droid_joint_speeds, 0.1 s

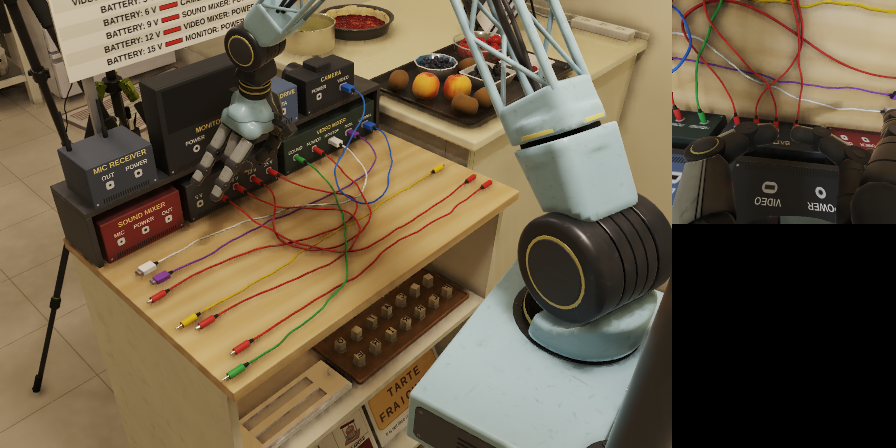R joints 24 36 17 101 -20 35 -80, 764 -154 142, 17 -6 -98, 11 99 -4, 14, tips 0 -20 158, 30 124 157, 0 18 160, -30 122 160. Torso joints 493. Camera -56 687 832, 48 -65 -59, -81 -59 0

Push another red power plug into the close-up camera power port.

[0.18, -0.31, -0.12, 0.20, 0.19, 0.03, 0.27, 0.91, 0.000, 0.000, 0.000, 0.000, 0.000, 0.000, 0.000, 0.000, 0.000, 0.000, 0.000, 0.000, 0.000]
